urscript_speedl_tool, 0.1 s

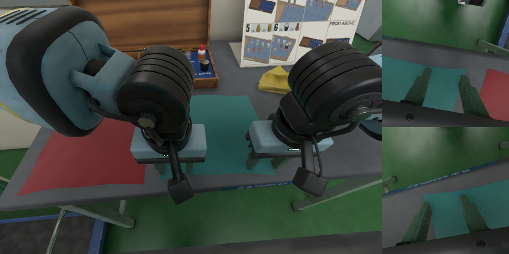R 156 322 145, -1 100 1, -100 -1 -3, 46. L -33 323 134, 0 100 0, -100 0 -3, 45. Base. Head -4 53. Camera 352, 0 80 60, 100 0 0

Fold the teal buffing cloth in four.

speedl(in_tool([0.013, -0.003, 0.036, 0.00, 0.00, 0.00]), a=5) # right
rq_move(148) # right
speedl(in_tool([0.010, -0.006, 0.041, 0.00, 0.00, 0.00]), a=5) # left
rq_move(151) # left
set_base([0.000, 0.000, 0.00])
set_head([0.00, 0.00])
